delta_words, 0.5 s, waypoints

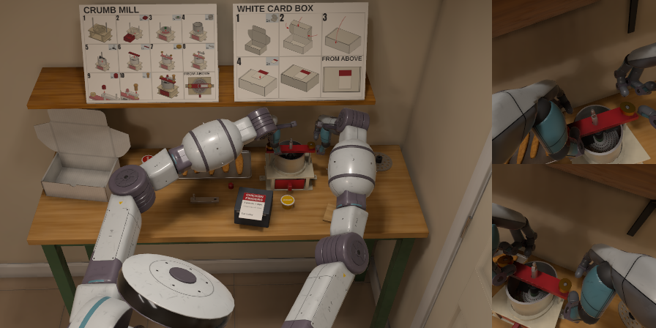R 261 1310 1471, -27 96 3, -2 -4 100, 20, tips 24 30 133, 25 85 135, 9 55 93. L 117 1309 1468, 25 97 6, 11 4 -99, 20, tips 24 -30 133, 25 -86 135, 9 -55 93. Base. Camera 2303, 0 69 72, 100 -1 0

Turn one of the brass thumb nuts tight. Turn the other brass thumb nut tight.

R left 38 down 1 away 1 tipright 1 open 1t501500501i500500501m500499500 L left 39 down 1 near 3 tipaway 0 open 1t499500500i500499500m500500500 B500500500
